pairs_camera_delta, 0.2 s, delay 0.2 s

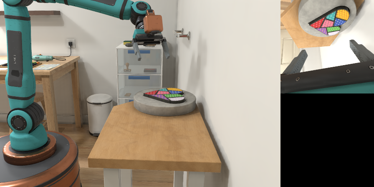R 52 -148 984, 23 88 -42, 95 -10 31, 110. Camera 329, 0 -96 -30

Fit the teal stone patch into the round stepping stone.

position x=-5 y=-8 z=+3 rotation rx=-5.5 ry=-8.4 rz=-5.2 grip=+1
